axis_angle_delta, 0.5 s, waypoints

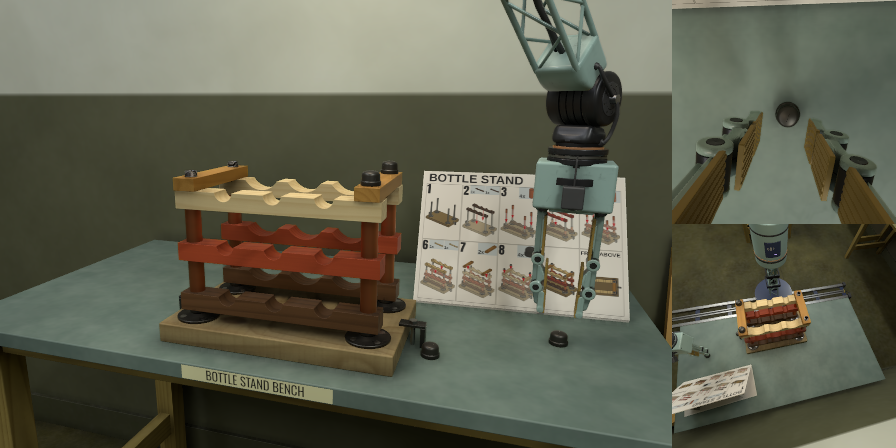R 827 -577 85, -1 1 -100, -12 -99 0, 47. Base. Camera -90 -447 412, 93 28 -23, 29 -96 0

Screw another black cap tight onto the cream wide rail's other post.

position: 0.3 -0.4 -5.9; rotation: -0.04 -0.07 1.00 4.6
base: 0.0 0.0 0.0
